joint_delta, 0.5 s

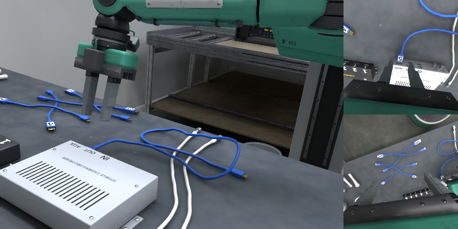R joints -21 123 19 104 119 -78 22, 515 -464 297, 0 0 -100, 0 100 0, 110. L joints 84 -18 -94 50 -108 82 -101, 660 -219 96, 26 4 -96, -16 99 0, 36. Torso joints 611. Camera 1032 272 333, -72 -59 -36, -66 75 8

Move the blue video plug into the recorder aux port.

L520509510538511524523500
